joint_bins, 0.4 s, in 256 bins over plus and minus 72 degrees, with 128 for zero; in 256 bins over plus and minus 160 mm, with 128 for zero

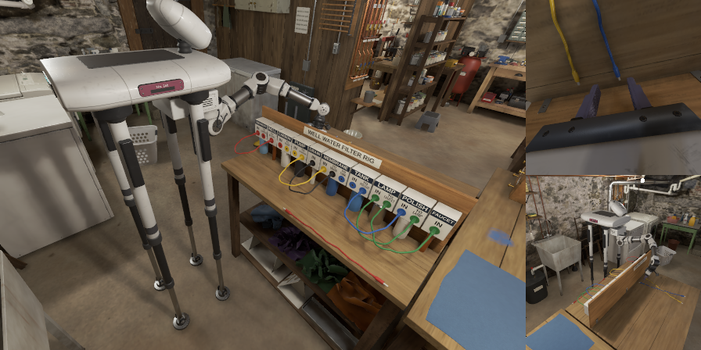R joints -13 111 115 80 48 80 -56, 723 -236 950, -30 -1 -95, 3 -100 1, 48. Torso joints 668. Base. Camera -282 -943 1625, 55 59 -59, 75 -66 4

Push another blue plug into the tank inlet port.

127 126 131 133 130 120 121 57 128 128 128 128
